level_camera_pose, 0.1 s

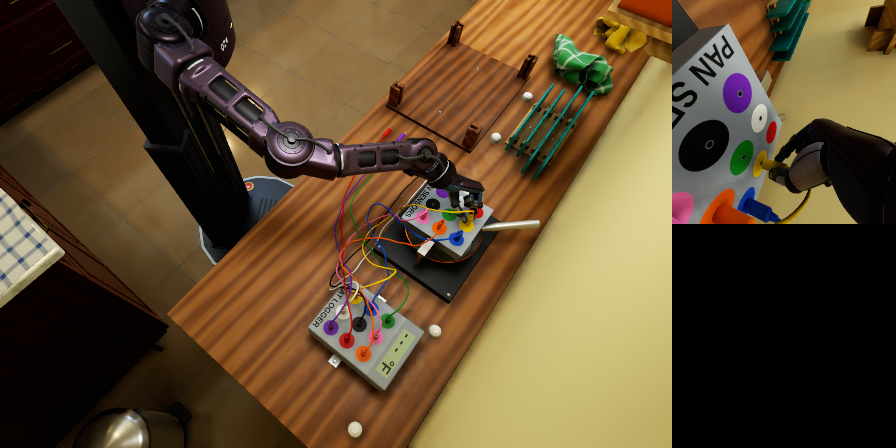R 287 779 419, 25 68 -69, 93 4 37, 1, tips 15 31 104, 16 50 106, 5 38 53, -9 36 47, -18 35 43. Base. Camera 942, -1 89 46, 100 2 0
R572695355525568431593504537001t500500500i500500500m500500500r500500500l500500500 B500500500

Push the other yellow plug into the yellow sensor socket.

Rt499498500i498502500
